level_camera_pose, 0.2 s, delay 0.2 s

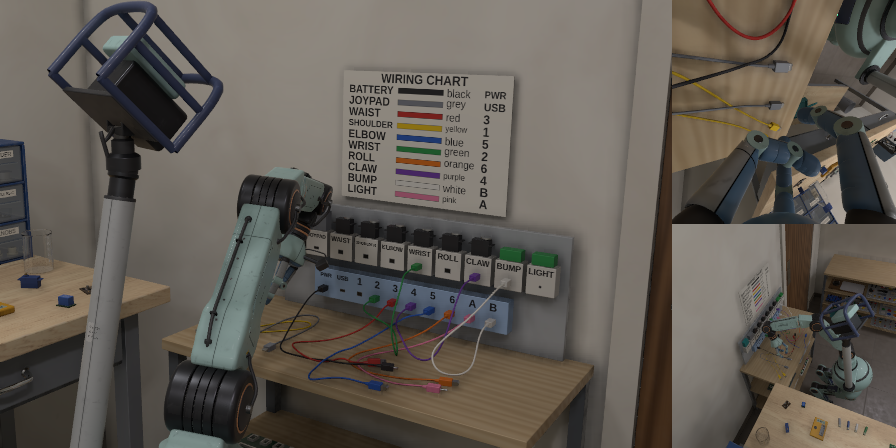R -147 549 1700, -39 85 -35, -65 -53 -54, 38, tips 0 28 103, 22 13 147, -23 13 147. Base. Camera 652, 0 22 98, 100 -1 0
R463637675461585465435447446038t500500500i500500500m500500500 B500500500

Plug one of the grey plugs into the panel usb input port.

R452642676476585453460447425038t500500499i501500500m500500499
